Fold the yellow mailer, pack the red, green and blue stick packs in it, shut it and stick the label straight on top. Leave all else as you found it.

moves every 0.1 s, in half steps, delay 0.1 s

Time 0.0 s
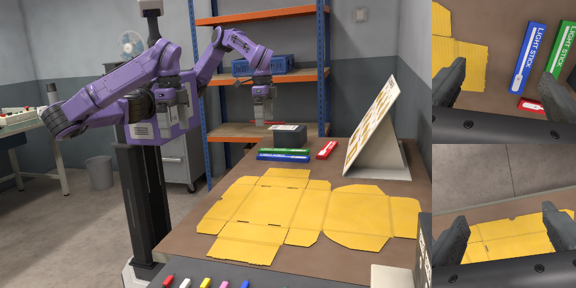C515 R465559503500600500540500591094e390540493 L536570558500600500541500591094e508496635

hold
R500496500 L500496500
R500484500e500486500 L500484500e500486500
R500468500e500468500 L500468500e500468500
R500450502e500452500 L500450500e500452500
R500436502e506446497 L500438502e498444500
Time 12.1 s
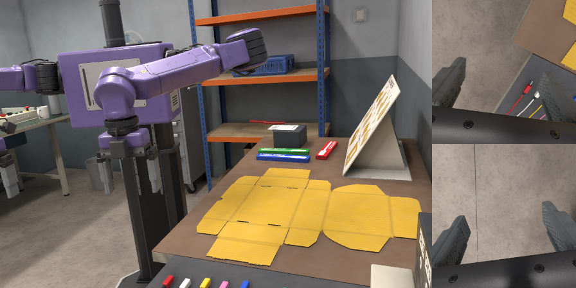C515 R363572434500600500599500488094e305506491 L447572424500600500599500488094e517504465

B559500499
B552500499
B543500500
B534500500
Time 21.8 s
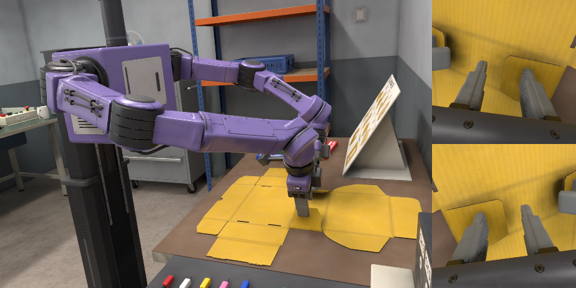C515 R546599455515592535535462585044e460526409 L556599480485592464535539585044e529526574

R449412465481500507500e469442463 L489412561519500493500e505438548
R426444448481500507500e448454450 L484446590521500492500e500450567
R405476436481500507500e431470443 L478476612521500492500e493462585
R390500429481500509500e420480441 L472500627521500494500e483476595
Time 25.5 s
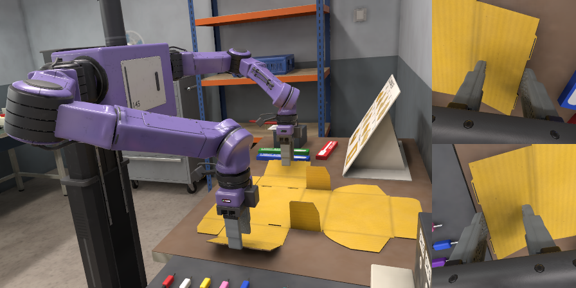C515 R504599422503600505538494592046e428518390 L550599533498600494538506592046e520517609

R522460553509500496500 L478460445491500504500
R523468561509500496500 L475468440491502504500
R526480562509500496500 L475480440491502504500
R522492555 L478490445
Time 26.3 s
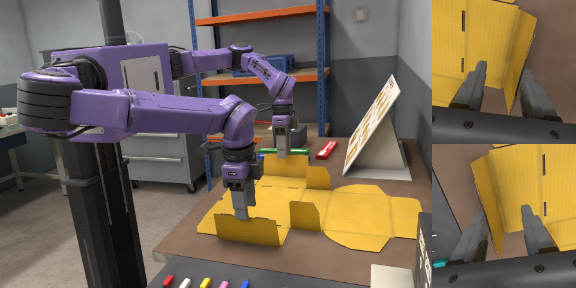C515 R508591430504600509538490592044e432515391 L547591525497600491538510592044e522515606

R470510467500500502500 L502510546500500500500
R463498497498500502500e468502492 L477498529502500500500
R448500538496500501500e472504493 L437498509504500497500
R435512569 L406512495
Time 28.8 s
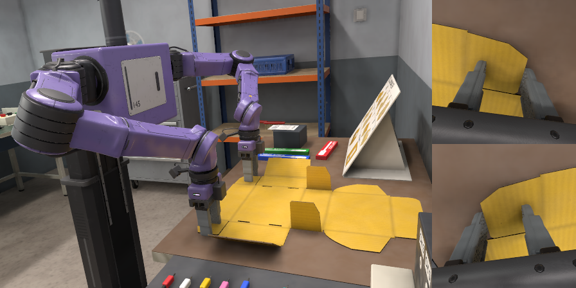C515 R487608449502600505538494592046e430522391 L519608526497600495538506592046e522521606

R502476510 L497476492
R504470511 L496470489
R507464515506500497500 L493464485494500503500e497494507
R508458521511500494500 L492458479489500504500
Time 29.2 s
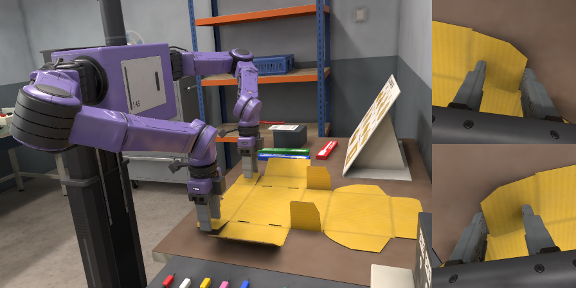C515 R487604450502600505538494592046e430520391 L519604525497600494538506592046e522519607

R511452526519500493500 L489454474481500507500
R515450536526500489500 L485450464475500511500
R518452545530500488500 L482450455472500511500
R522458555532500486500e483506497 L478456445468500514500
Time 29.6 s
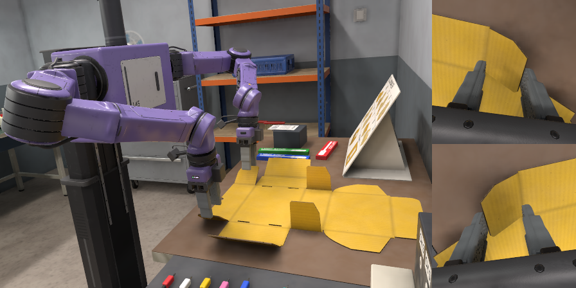C515 R489595454507599516538483591046e427518390 L517595521494599484538517591046e520517610

R526466562532500486500e492514499 L475466440466500514500
R528478566534500488500 L472478434466500514500
R529492568532500488500 L472492434468500514500
R526510564527500491500 L472508436475500511500e509526480
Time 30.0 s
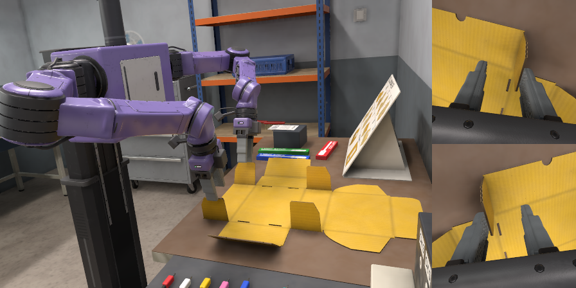C515 R493589464514594532536465587043e426519390 L513589511487594468536535587043e520517610

R525524559 L475524440483500509500
R521540551 L478540447
R521548547 L481550453
R515550538 L485548462
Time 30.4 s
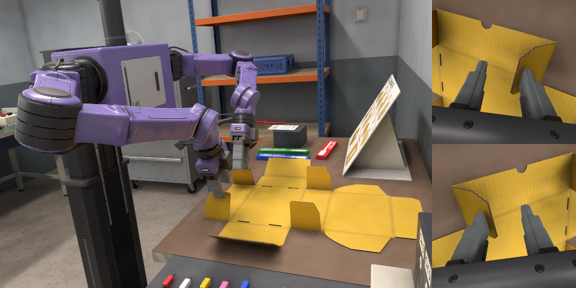C515 R497594473515591538535459584044e433523392 L509594502483591462534542584044e522522604

R509552529502500498500 L487552472
R505556515e516532511 L491556485e504532477
R503552506e508530509 L497554494
R502538502e503522506 L500538498
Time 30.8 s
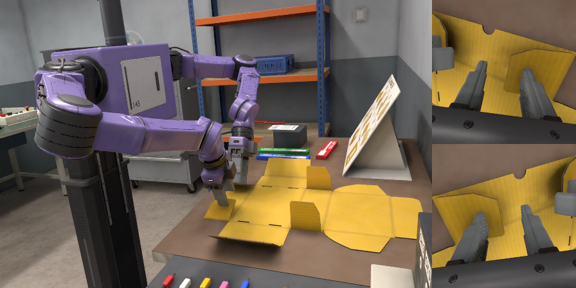C515 R498603477516591539535458584043e437527394 L507603498483591461534542584043e524527599

Re500510502
hold
hold
R498500498498494500500 L503500504502506498500
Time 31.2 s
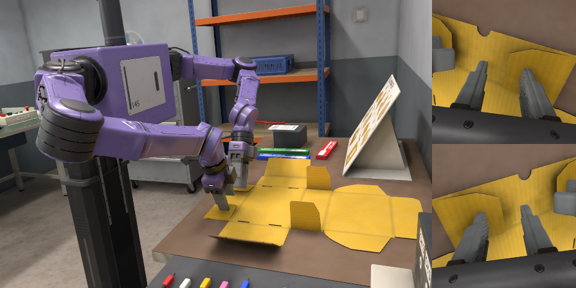C515 R498604476517591538535458584043e438528395 L507604498484591461535542584043e524527599

R493488497495486497500 L503486506501514494500
R487466494491476496500 L506466511502524489500
R482446491488468492500 L508446513503532485500
R478430490484462491500 L507430515505538481500
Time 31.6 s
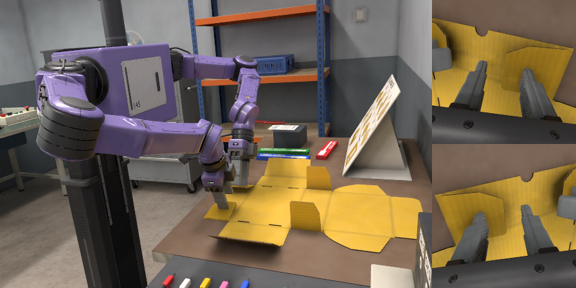C515 R497600476515592536525461589044e437525394 L508600500484592464545539580044e524524600

R476428490484458491500e490464492 L507428515505542481500e501462508
R476436490484456493500 L512432512505542481500e500470502
R476448490487456494500 L519442503505542481500e504476497
R474462492489456496500 L532460486503542483500e510480476
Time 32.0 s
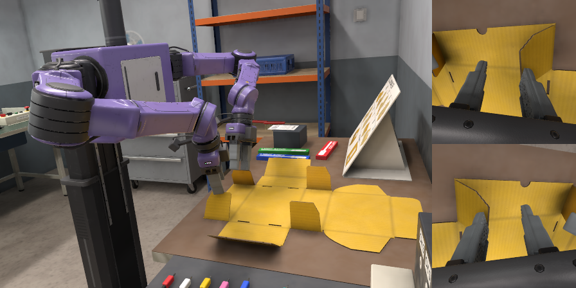C515 R493589474511594531500469595044e436519393 L510588502487594469567531567044e524518600

R474474492491456497500 L543480470501544484500
R472484493492454499500 L557496453499544486500
R474490490494454501500 L563506446499544486500
R472494493494454503500 L567510441498544488500e515512438
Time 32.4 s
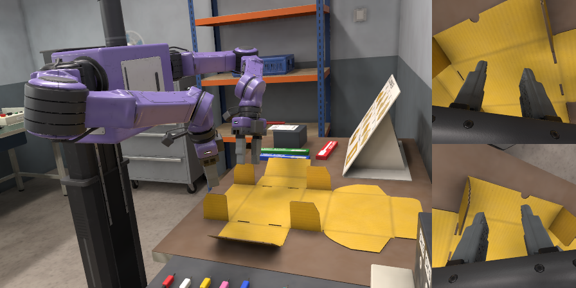C515 R488585473505596528475474593044e435517392 L518586496488596473584524548044e527517593

R472498493495454505500 L567512441498544488500e513520435
R472500493495454505500 L566512439498544488500e510522431
R472500493494454503500 L566512439498544486500e508520430
R472500491494454503500 L566512439498544486500e504518432
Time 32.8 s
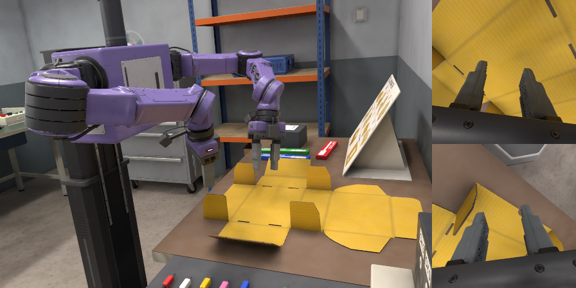C515 R484585471495597526452475584044e435516392 L529588486487596475595519524044e529520581

R470502491494454503500 L567516441498544486500e501524427
R472500491495454505500 L563520442498544486500
R472502493495454505500 L559530445498544486500
R474502492495456505500e509504503 L555538445497544484500
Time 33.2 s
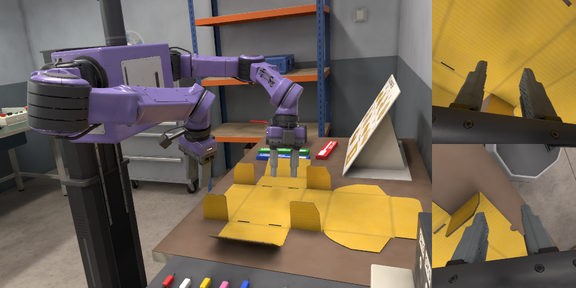C515 R479585470487597520431476569044e437516393 L540591476488597477599512498044e529524569

R474504490494456503500 L552548448497544484500
R472506491494454503500 L546554451498542486500
R474512490494454501500 L543556456498540486500
R476530492493460497500 L534550463498534488500
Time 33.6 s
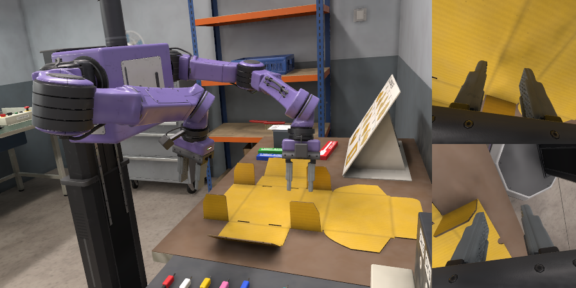C515 R474586468481597513416477549044e438517393 L548599467490597479596505474044e526529556

R483548495492470491500 L527540471498528490500
R491562496492482487500e503536506 L515524483
R496560499494492487500
R500542498
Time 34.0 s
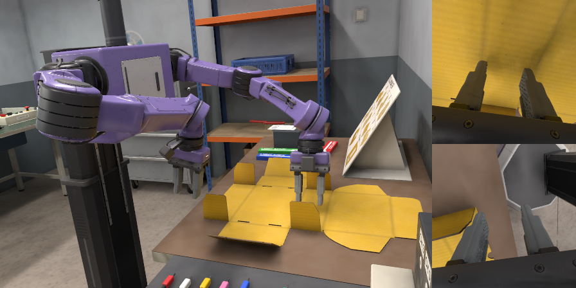C515 R472595467485599506409484538044e439521394 L551604463491597479592501462044e523532549

R500522500497500494500
R500506500
hold
hold
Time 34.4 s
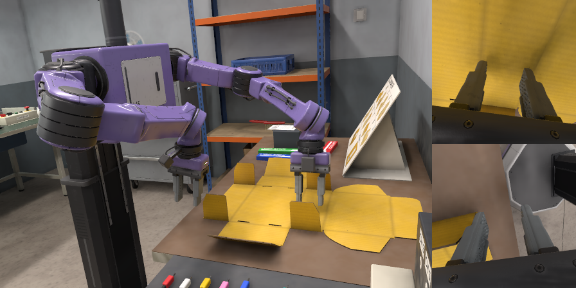C515 R472598467487599505409486538044e439523394 L551604463491597479592500462044e523532549

L500504500500500500540
L502506500500500500540
R502500500 L502508500500500500540
L502510500500500500512
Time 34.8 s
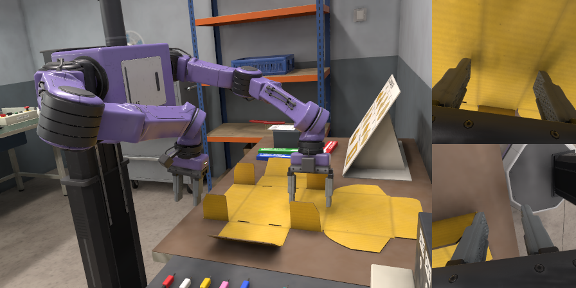C515 R472597467487599505409486538044e439522394 L552605463491597479592500462084e523532549

R509500496 L500514500e495512497
R517498493 L500520500e493516497
R523490490 L500526500e493516493
R525480489500500498500 L500528500e493516493
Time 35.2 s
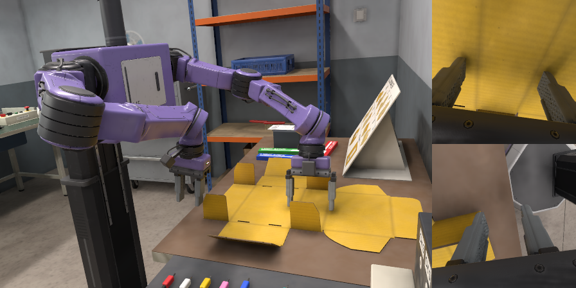C515 R474597467487599505409486538044e439522394 L552608463491597479593500462093e522534548

R528472489496500491500 L498526500
R538470485493500483500
R549470481489500475500
R559472475488500470500 L498526500
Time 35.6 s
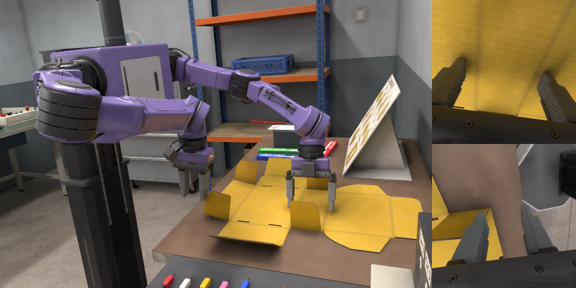C515 R479592465495600502408494538042e439519394 L552608463491597479593500462093e521535548

R568480471488500468500e496494499
R572490471488500468500e498502500
R570500471488500470500e500510502
R568510471489500472500e502508502
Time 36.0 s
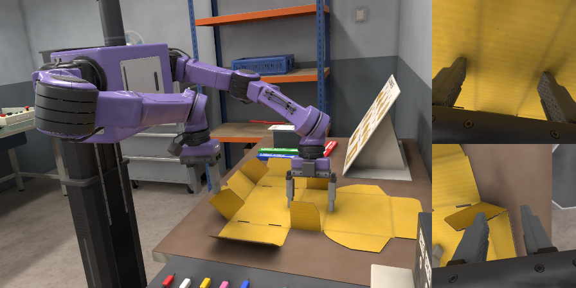C515 R489589461512599495408513538043e439518394 L552608463491597479593500462093e521534548

R566514472e505514503
R564516474
R561514487
R556512504
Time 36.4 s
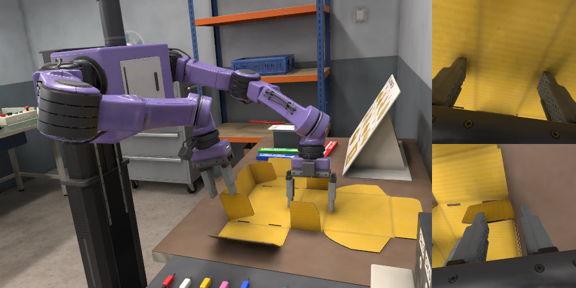C515 R499591457521598492410522537043e440520395 L552608463492597479593500462093e521535548

R548514528
R541520545
R534532555500500502500e560518540
R529544558501500506500e559528544
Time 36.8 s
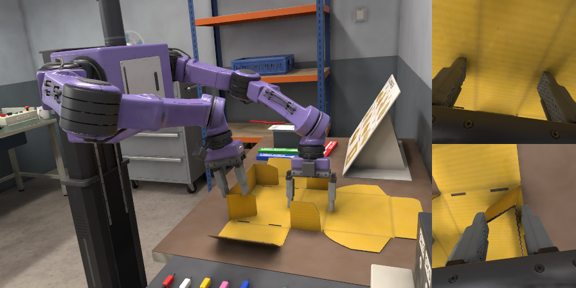C515 R506593463521597491410522537043e449521400 L552608463492598479593500462093e521534548

R526556552504500513500
R523554547509500519500
R521548537513500524500
R516544530513500526500
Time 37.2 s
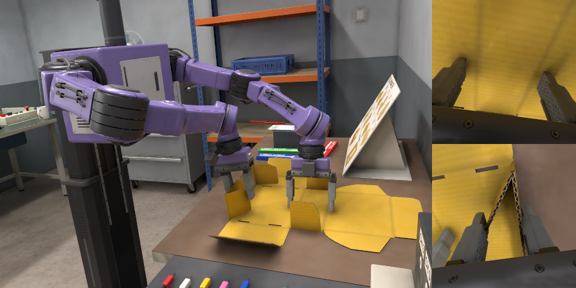C515 R509601471511599495408513538045e457526407 L552608463491597479593500462093e521534548

R514540520511500525500
R510538512509500519500
R507534505506500513500e506522513
R504532499e499524506
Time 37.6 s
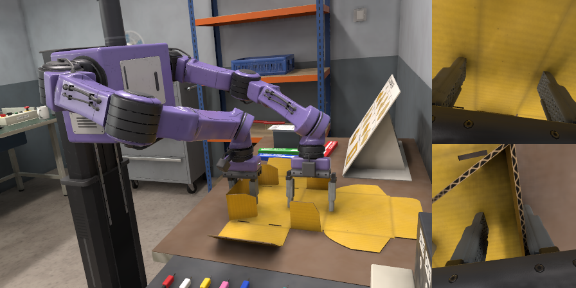C515 R510607474499600500408499538044e461529411 L552608463491597479593500462093e521534548

hold
R503516495500500502500
hold
hold
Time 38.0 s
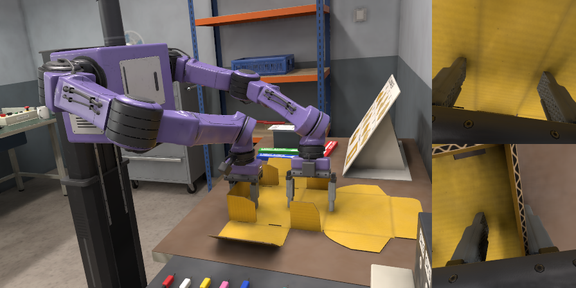C515 R510608475499600500408499538044e461530411 L552608463491597479593500462093e521535547

hold
hold
L498510500
L501492504
L507478519504500499500
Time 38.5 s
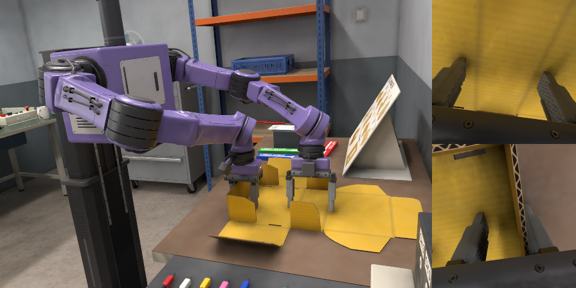C515 R510608475499600500408499538043e461530411 L551608463491598480592500462094e522534548

L518466542508500497500
L534470575513500494500e524476555
L545486604519500493500e523482569
L552498621523500492500
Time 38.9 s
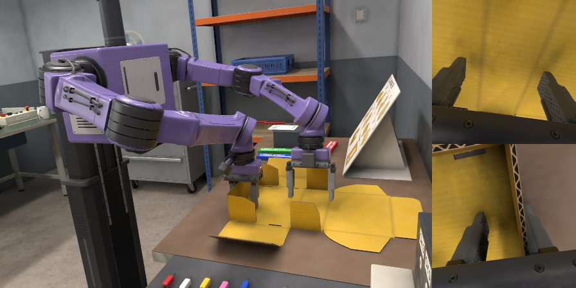C515 R510608475499600500408499538043e461530411 L555603474495599485592499462094e525531556

L553502623525500491500
L542502606521500492500
L527502584517500495500e509486547
L508496553e506490535
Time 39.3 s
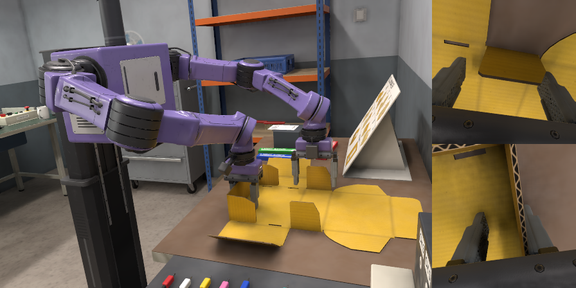C515 R510608475499600500408499538043e461530411 L562602492500600497592499462094e528527567

L495490529e503494528
L486476513
L481468507502500502500
L473464509503500504500
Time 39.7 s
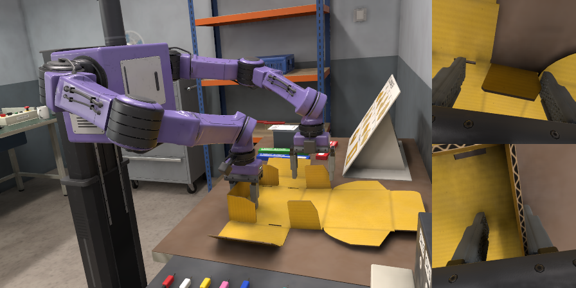C515 R510608474499600501408499538043e461530411 L561599496501600499593499462094e529525572

L470464512503500506500
L466466512504502509500
L460472515504502511500
L456476516504500513500
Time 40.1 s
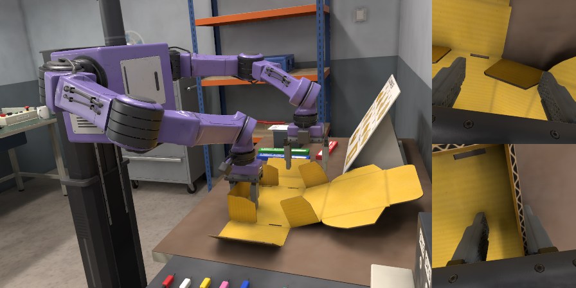C515 R510608474499600501408499538043e461530411 L556592498499600500592501462094e529521575

L452482517506500513500e500488520
L450486517506500513500e499494518
L449492519506502513500
L449498519504500511500
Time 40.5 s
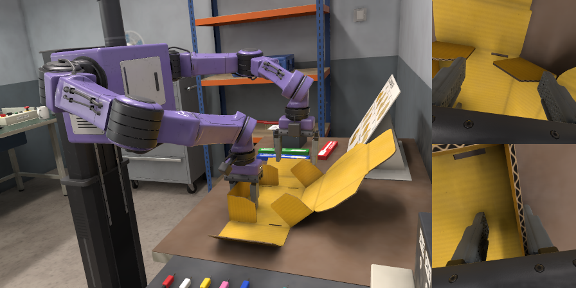C515 R510608474499600501408499538043e461530411 L549588501494600503592506462094e529518579

L451506519
L454510516
L462514515
L473518509500500502500
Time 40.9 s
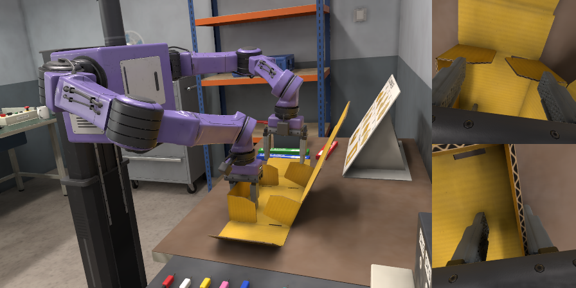C515 R510608474499600501408499538043e461530411 L541588504492600503592508462094e529517583

L487520504500500500500
L494522501499500496500
L498524500499500496500e499514504
Le499514504
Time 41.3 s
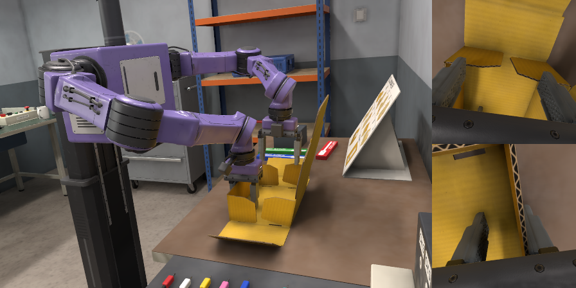C515 R510608474499600500408499538044e461530411 L539589505496600502593505462093e529517585

hold
hold
L504518499
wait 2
R502510498501500504511 L504518499501500506462
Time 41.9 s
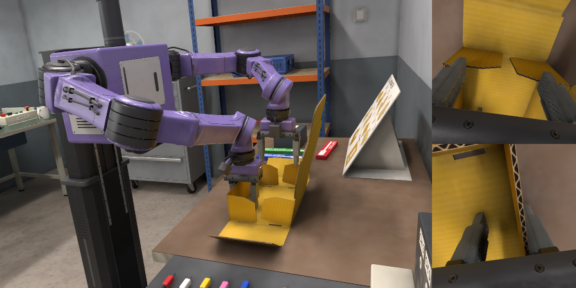C515 R510608474499600500408499538044e461531411 L539589505497600501593503462093e528518586

R502508498
R507504495 L504514497501502504500
R505498495 L504508497
R503484495500500500500 L504512497500500500500
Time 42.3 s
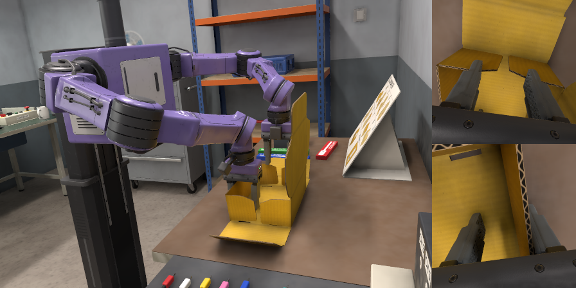C515 R510608475498600501408498538054e461530411 L539591505496600501592504462055e528519586

R500466498500500498500 L502516498499500496500
R498438502497500492500e498466490 L502520500499500494500
R496416503496500491500e496456487 L500524500497500494500
R498396500497502492500e493444483
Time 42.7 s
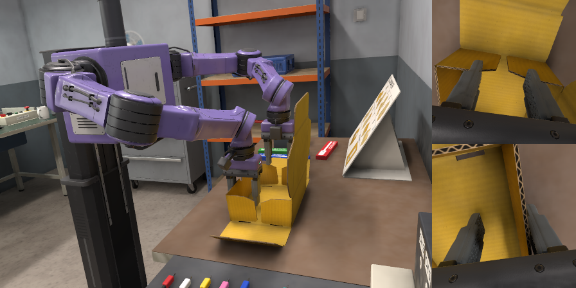C515 R510602474501600500408501538055e460525409 L539591505499600500592501462054e528519586

R500392490499506496500e488436480
R502416467500518500500e479448475
R504450442500530502500e470464471
R504480422500540502500e459480465 L498524502502500500500
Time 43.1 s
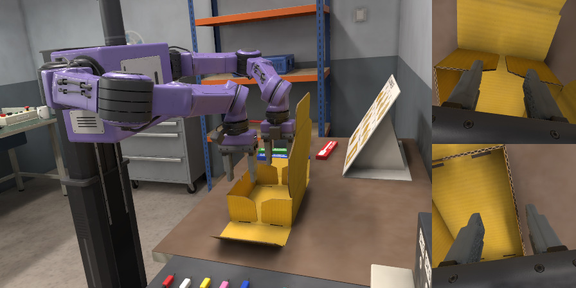C515 R509585472504600499410504543055e457516405 L540591505500600499592500462053e528519586

R505494416500544502500e455488463
R505494414500546500500e453490464
R505496414500548502500e454492468
R503498414500548502500e452494468
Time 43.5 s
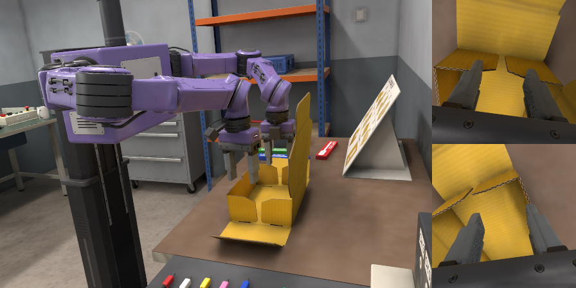C515 R510583458503600498424503564055e449515399 L540591505501600499592499462053e528519587

R501500414500546502500
R495502418500546500500
R491502418500546500500
R485504419502546500500
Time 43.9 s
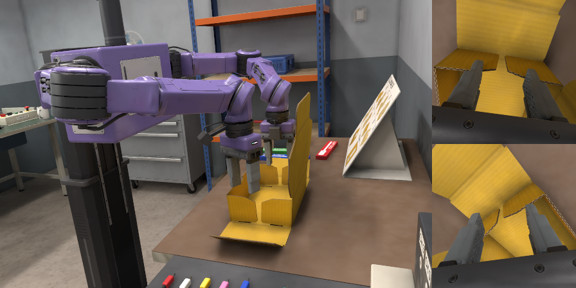C515 R509583444502600498444503583055e441513395 L540591505501600499592499462053e528519587

R483506418502546502500e445504475
R479508418500546502500
R477510419500546502500
R475510419500546500500
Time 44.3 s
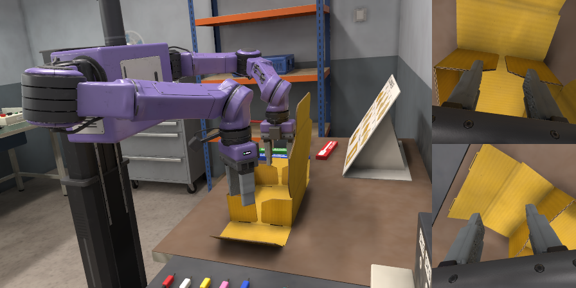C515 R506584430501600499468502595055e432514391 L540591505501600499592499462053e528519587

R475510419500546500500
R475510419500546500500
R478512423500546502500e455506490
R479518427500546502500
